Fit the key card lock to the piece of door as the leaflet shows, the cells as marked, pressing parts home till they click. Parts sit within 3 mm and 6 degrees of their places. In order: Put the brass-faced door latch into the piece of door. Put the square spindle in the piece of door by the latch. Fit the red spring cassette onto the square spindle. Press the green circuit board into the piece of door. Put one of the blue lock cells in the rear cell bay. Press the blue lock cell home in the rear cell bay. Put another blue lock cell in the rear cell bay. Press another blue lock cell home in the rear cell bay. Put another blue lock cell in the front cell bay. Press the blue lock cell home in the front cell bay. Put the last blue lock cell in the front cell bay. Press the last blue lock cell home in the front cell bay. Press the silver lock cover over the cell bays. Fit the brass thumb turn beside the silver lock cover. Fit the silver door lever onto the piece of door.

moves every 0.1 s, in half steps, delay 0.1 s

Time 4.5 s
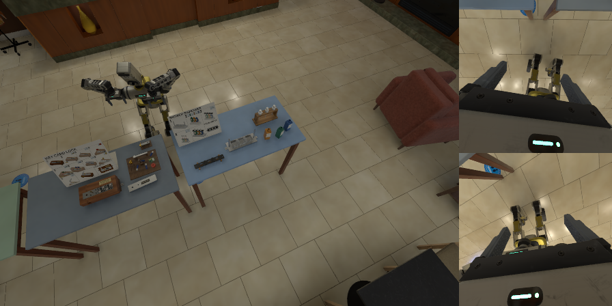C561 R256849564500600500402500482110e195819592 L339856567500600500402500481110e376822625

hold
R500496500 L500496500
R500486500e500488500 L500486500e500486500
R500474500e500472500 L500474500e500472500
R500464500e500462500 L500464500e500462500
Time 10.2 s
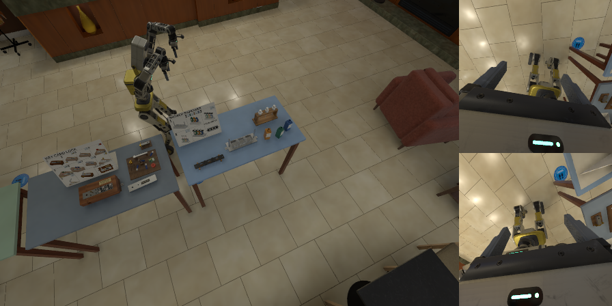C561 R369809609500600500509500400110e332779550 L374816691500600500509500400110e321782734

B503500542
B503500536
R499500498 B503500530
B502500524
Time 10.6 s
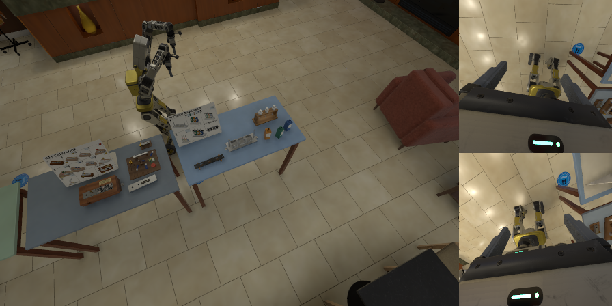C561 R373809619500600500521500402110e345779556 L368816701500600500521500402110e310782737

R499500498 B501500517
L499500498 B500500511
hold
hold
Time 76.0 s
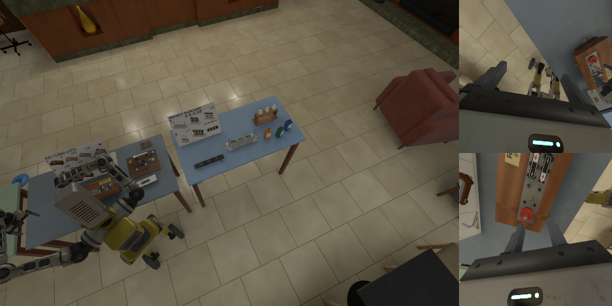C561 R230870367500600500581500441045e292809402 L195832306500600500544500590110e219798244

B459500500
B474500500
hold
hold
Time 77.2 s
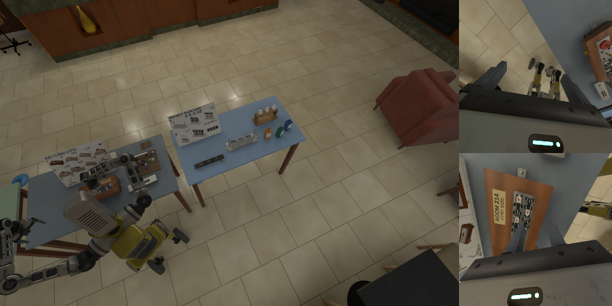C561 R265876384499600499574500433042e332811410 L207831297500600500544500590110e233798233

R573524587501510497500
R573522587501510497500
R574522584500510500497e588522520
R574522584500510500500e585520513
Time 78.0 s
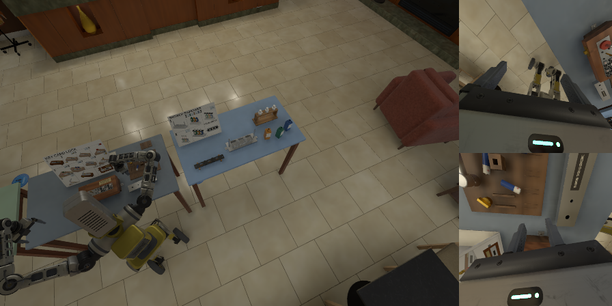C561 R294886419500600499564500423039e364821418 L207832297500600500544500590110e233798233

R574524584501510497500
R572522585502508499497
R572522585500508500500
R574522584500510500500
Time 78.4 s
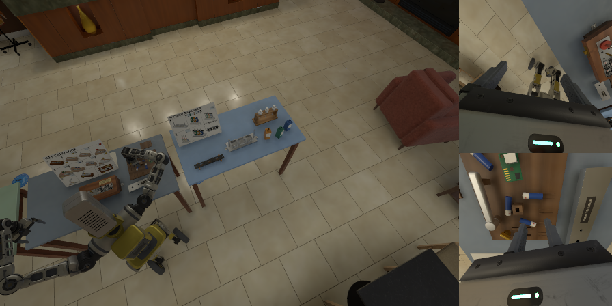C561 R310891438500600499559500419036e378829417 L207832297500600500544500590110e233798233

R571522583502510499500
R567522576502510499500
R546526554
R525528529500504500500
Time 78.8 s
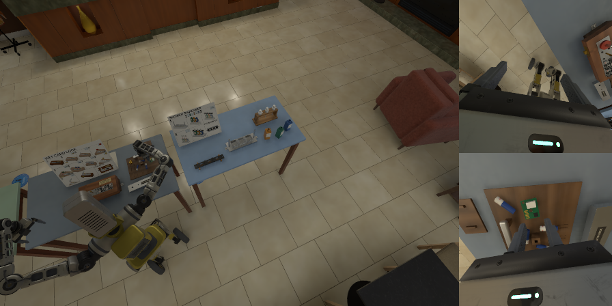C561 R325896455500600499553500415036e384833415 L207831297500600500544500590110e233798233

R508518512
R501506504
R500500500
hold
R500504500
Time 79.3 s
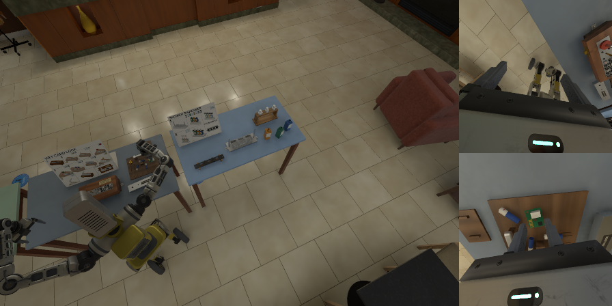C561 R327899458500600499552500415036e384834415 L207831297500600500544500590110e233798233

R501524497502500499500
R503544497
R504548499
R500538500
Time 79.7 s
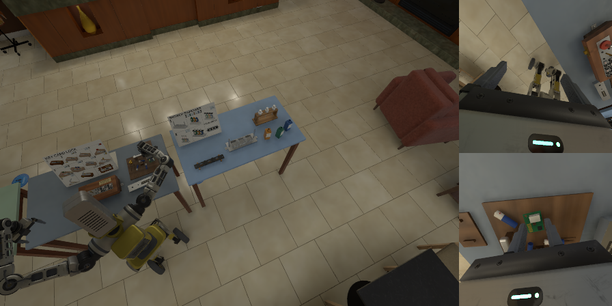C561 R328905457500600500552500415036e384835415 L207831297500600500544500590110e233798233

R500522500
hold
hold
R500500500500500500464
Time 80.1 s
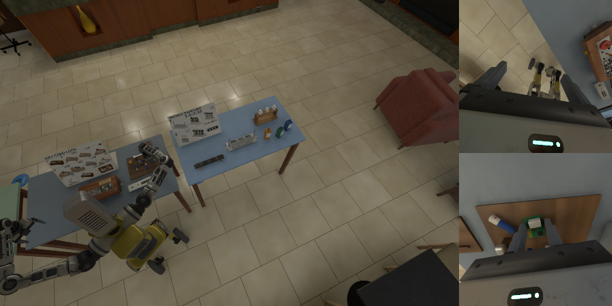C561 R328909458500600500552500415036e384836416 L207831297500600500544500590110e233798233

hold
hold
hold
R500496500
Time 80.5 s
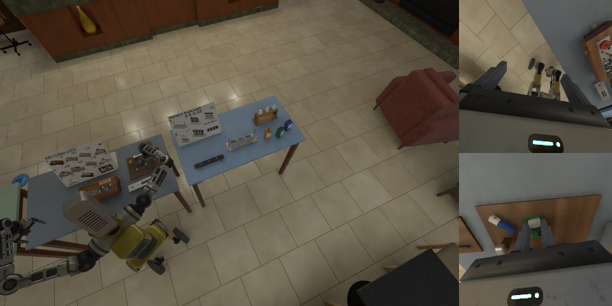C561 R328909458500600500552500415021e384836416 L207831297500600500544500590110e233798233

R500482500
R500466500
R500462500
R500468500
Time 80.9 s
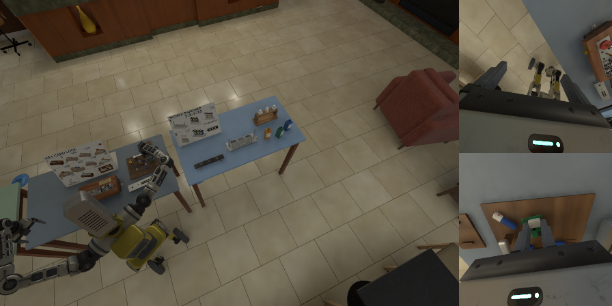C561 R328903458500600500552500415021e385836415 L207831297500600500544500590110e233798233

R500482500
hold
hold
hold
R479494482
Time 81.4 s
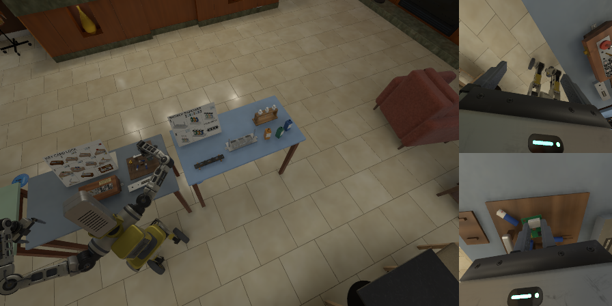C561 R328901458500600500552500415021e385835415 L207831297500600500544500590110e233798233

R457488462500502500500
R434482445e472482510
R419478433500504500500e462474511
R412474425500504500500
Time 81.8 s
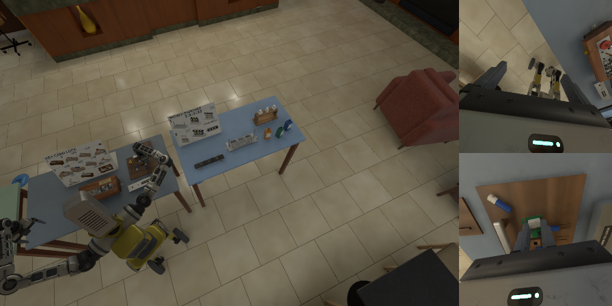C561 R319899450500600500551500414021e382834416 L207831297500600500544500590110e233798233

R414474424500504500500
R414476424500504500500
R412476425498504501500
R412476425498504501500e423468504
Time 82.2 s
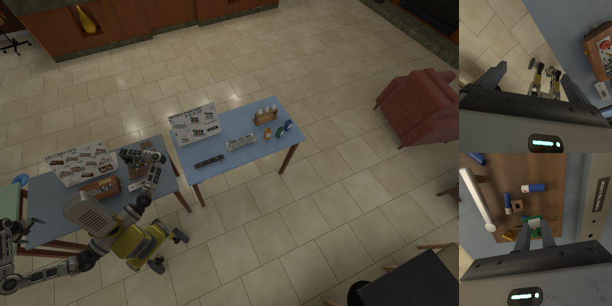C561 R298893432501600501548500412021e366827419 L207831297500600500544500590110e233798233

R412474425
R412474425501504502500
R412474425
R412476425500504500500
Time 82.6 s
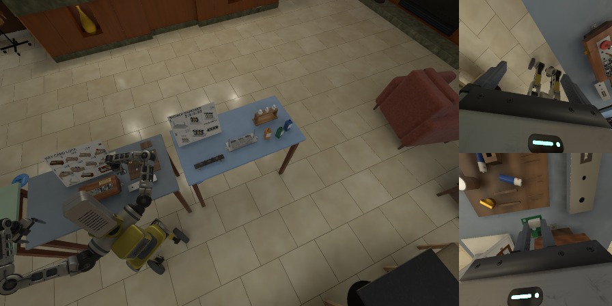C561 R282888417500600501546500411021e353822418 L207831297500600500544500590110e233798233

R412476425498504501500e409476475
R412474425498504501500
R413474427501504502500
R412476425501504502500
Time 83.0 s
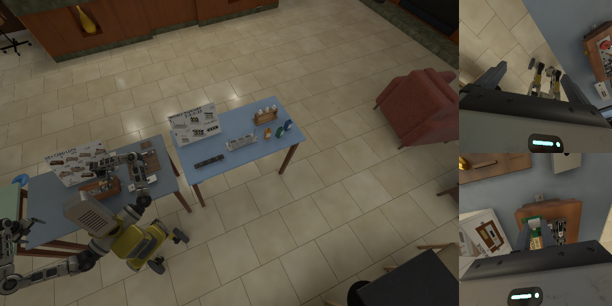C561 R260882398501600500543500410021e328817411 L207831297500600500544500590110e233798233

R412476425
R415476426500502500500
R421480432500504500500
R446502453
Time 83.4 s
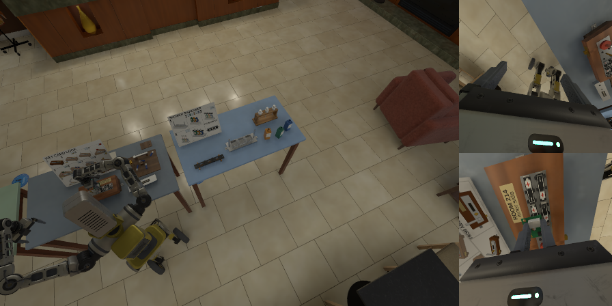C561 R244877384501600500541500409021e313816402 L207831297500600500544500590110e233798233

R470522474
R488520491
hold
hold
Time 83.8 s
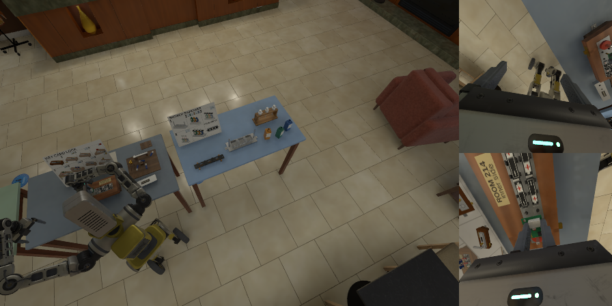C561 R235879377501600500539500408021e305818395 L207831297500600500544500590110e233798233

R503508501501500502500
R503518501499502503500
R500522500e501502502
R500520500
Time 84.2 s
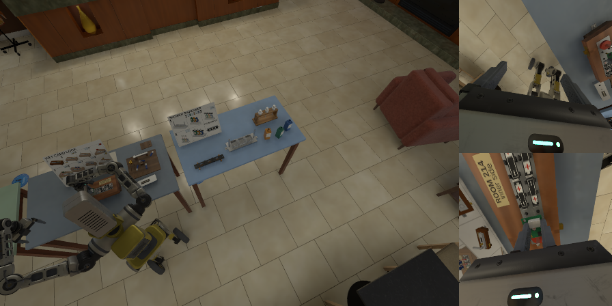C561 R236882377499600500539500408021e305819396 L207831297500600500544500590110e233798233

R500512500
hold
hold
hold
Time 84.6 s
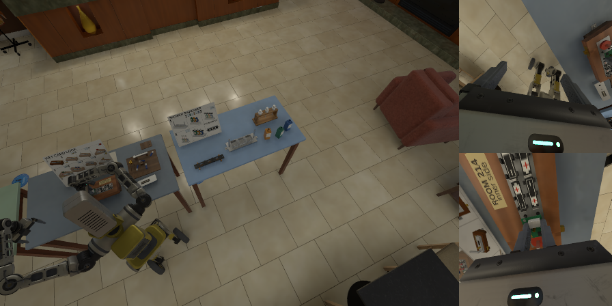C561 R236884377499600500539500408021e305819396 L207831297500600500544500590110e233798233

R500512500
R500524500
R500526500
R500522500
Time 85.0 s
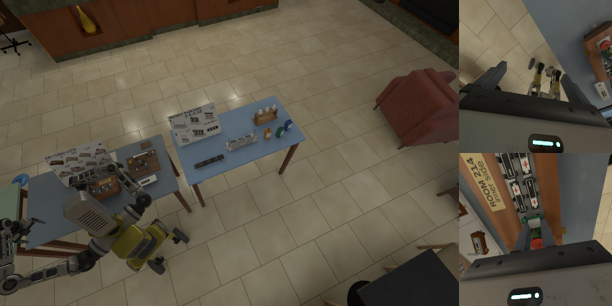C561 R236887377499600500539500408021e305820396 L207832297500600500544500590110e233798233

R500520500
R500518500
R500514500
R500508500
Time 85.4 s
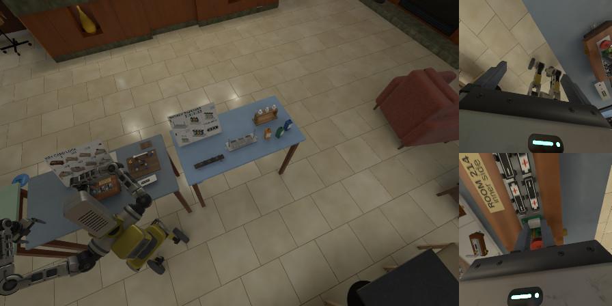C561 R236889377499600500539500408021e305821396 L208831297499600500544500590110e233798233

R500500500
R500494500
hold
R500492500
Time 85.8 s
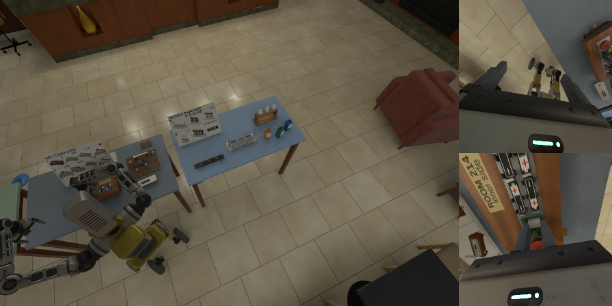C561 R236889377499600500539500408021e305821396 L207832297500600500544500590110e233798233

hold
hold
R500496500
R500500500500500500510
R500500500500500500507
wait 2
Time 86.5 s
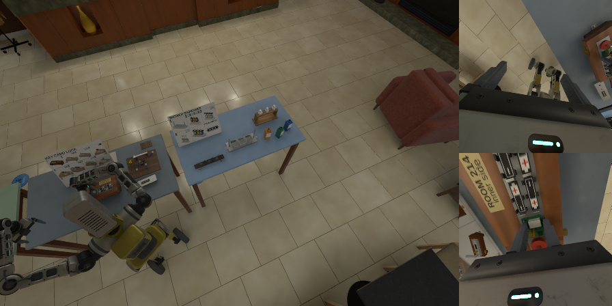C561 R236888377499600500539500408028e305821396 L207831297500600500544500590110e233798233

hold
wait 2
R503474501
R507452508500498500500
R535464539500490500500
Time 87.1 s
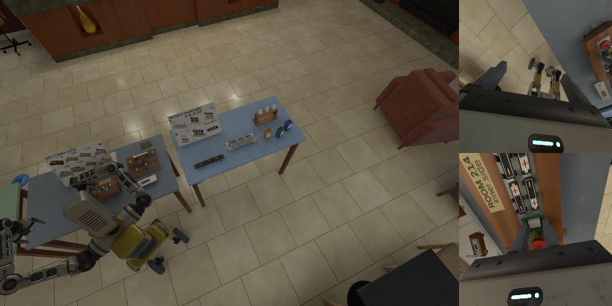C561 R236885377499600500539500408028e306819397 L207832297500600500544500590110e233798233

R564492569500482500500
R578506585500480500500
R581508586499480498500
R581508586499478498500e583504545
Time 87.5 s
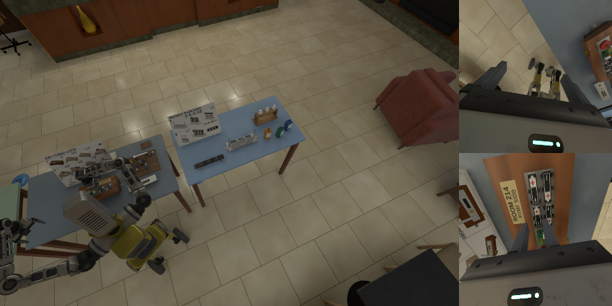C561 R249883392499600500550501413028e322819409 L207831297500600500544500590110e233798233

R579510587500478500500e585504538
R581508586500480500500
R581508586501480497500
R579508587501478497500
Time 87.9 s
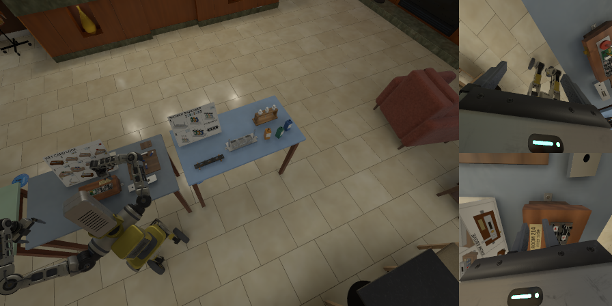C561 R267885411499600500563500423028e341821416 L207831297500600500544500590110e233798233

R578510585499478498500
R581510586500480500500
R581508586500480500500e568514506
R579508587502480499500e560514502
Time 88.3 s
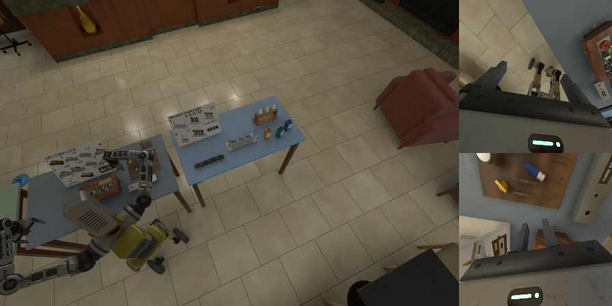C561 R284887430499600500575500434028e357825419 L207831297500600500544500590110e233798233

R578508585501478497500e552512499
R581510586499478498500
R579510587500480500500
R579512587500480500500
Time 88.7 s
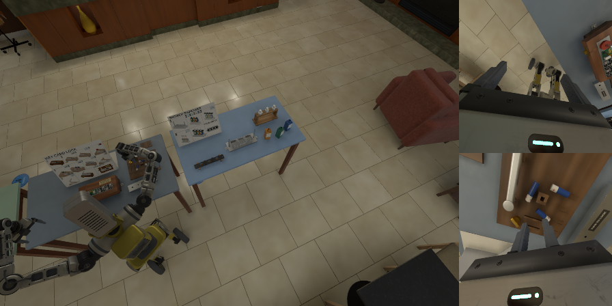C561 R302888449500600499584500446028e368829419 L207832297500600500544500590110e233798233

R578514585502478499500
R578514583502478499500
R571514577502480499500
R551520556500486500500
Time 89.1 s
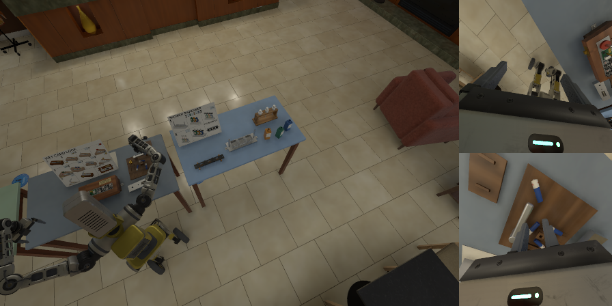C561 R317891465500600500591500459028e371831419 L207831297500600500544500590110e233798233

R528524533500492500500
R509516514
hold
hold
